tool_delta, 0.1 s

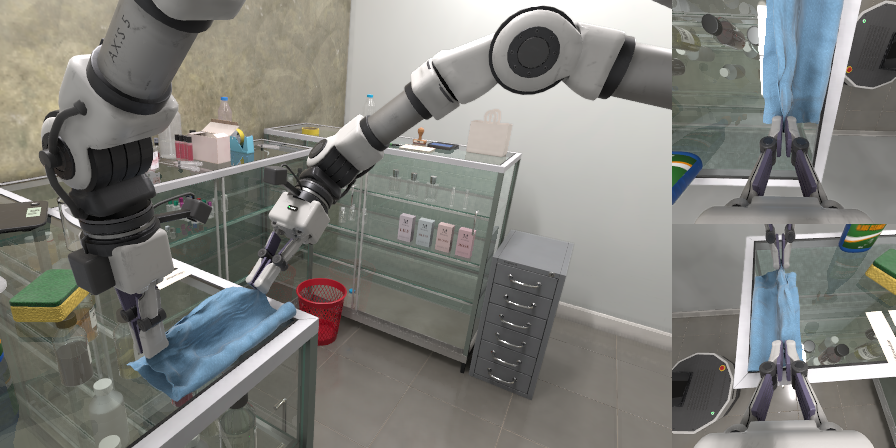R -92 294 533, -44 66 -61, -82 -3 57, 2. L -191 295 389, 6 99 9, 84 0 -54, 3. Camera 1346, 2 36 93, 100 -5 0

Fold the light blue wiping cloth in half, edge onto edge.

R487508512499495498503 L499492518504499500503
